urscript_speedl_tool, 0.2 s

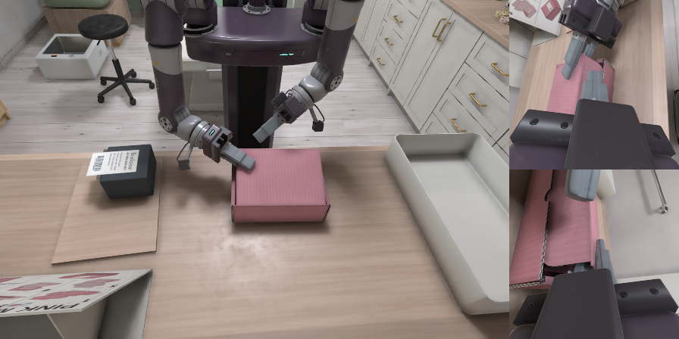R 8 520 465, 85 23 -47, 7 -94 -33, 9. L 36 492 540, -72 53 -45, -3 62 78, 0. Base. Camera 1446, 3 76 65, 100 -5 0

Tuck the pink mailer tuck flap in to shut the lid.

speedl(in_tool([0.002, 0.000, 0.000, 0.00, 0.00, 0.00]), a=5) # right
rq_move(254) # right
speedl(in_tool([-0.073, -0.110, -0.130, 0.00, 0.00, 0.00]), a=5) # left
rq_move(255) # left
set_base([0.000, 0.000, 0.00])
